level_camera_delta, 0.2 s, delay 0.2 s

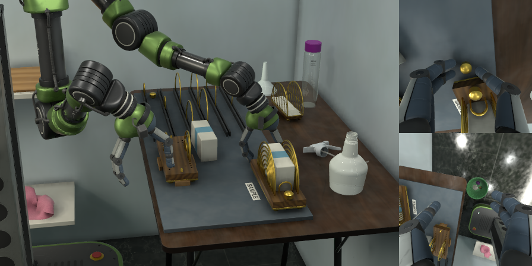R -114 701 1296, 20 98 -9, -90 15 -42, 95, tips 0 -57 145, 12 55 146, -12 55 147. L 175 849 1655, 0 100 0, 98 0 -18, 36, tips 0 27 145, 12 -26 147, -12 -26 147. Base. Camera 888, 0 43 90, 100 -1 0

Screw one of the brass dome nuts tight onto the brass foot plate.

R500500500500500500499t500500500i500501500m500500500 L500511500500500500501t500500500i500500500m500500500 B500500500
